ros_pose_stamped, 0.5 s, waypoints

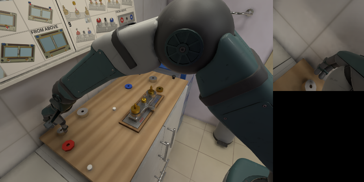R 728 86 105, 2 0 -100, 99 11 2, 48, tips 15 16 124, 24 78 125, 7 78 125. Base. Camera 268 228 553, 43 -67 -61, -85 -52 -2
pose: {position: {x: 0.7276, y: 0.0858, z: 0.1046}, orientation: {x: 0.668, y: 0.744, z: 0.006, w: 0.006}}
gripper: {position: 0.0475}
thumb: {thumb_x: 0.0152, thumb_y: 0.0156, thumb_z: 0.1244}
index: {index_x: 0.0237, index_y: 0.0782, index_z: 0.1253}
middle: {middle_x: 0.0067, middle_y: 0.0781, middle_z: 0.1252}
base: {forward: 0.0000, left: 0.0000, turn_left: 0.000}

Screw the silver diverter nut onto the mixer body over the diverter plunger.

pose: {position: {x: 0.7345, y: 0.0840, z: 0.0731}, orientation: {x: 0.669, y: 0.744, z: 0.009, w: 0.009}}
gripper: {position: 0.0478}
thumb: {thumb_x: 0.0154, thumb_y: 0.0155, thumb_z: 0.1243}
index: {index_x: 0.0236, index_y: 0.0783, index_z: 0.1253}
middle: {middle_x: 0.0067, middle_y: 0.0778, middle_z: 0.1252}
base: {forward: -0.0001, left: 0.0000, turn_left: 0.000}
